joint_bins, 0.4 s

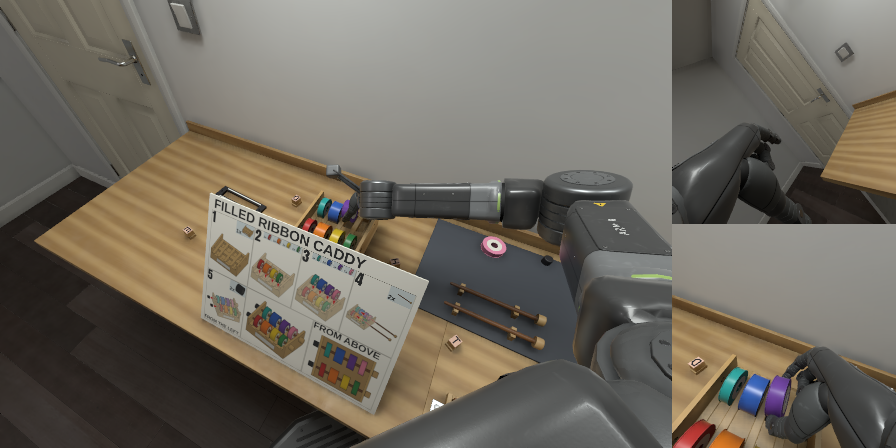R joints 62 48 -89 96 23 -63 124, 554 -248 86, 30 29 -91, 69 -72 0, 34, tips 15 13 124, 15 78 125, 7 45 63, -10 42 56, -22 42 51. L joints -6 48 40 115 62 -58 -5, 439 500 335, 57 0 -82, -82 0 -57, 72, tips 15 12 123, 15 -105 124, 6 -44 74, -10 -40 66, -22 -39 60. Torso joints 381. Base. Head -20 50. Camera 64 -25 668, 60 -22 -77, -34 -94 0

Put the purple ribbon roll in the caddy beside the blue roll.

127 124 125 121 126 131 130 49 128 128 128 128 128 128 128 128 128 128 128 128 128 128 128 128 128 128 128 128 128 128 190 128 128 128 128 128 128 128 128 128 128 128 128 128 128 128 128 128 128 128 128 128
